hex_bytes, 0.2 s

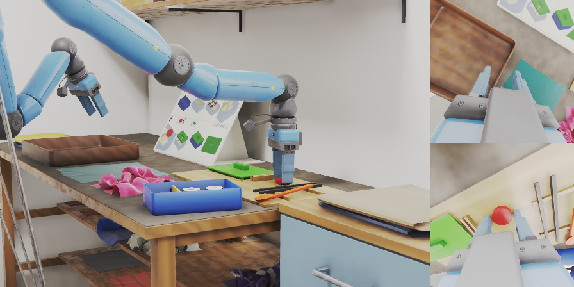R 171 314 1759, 0 100 0, 26 0 -96, 52. L -369 179 2178, 35 85 40, 75 0 -66, 50. Base. Camera 344, 0 13 99, 100 1 0

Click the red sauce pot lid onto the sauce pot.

7FF7FC827800800800732800800800800800800769800800800
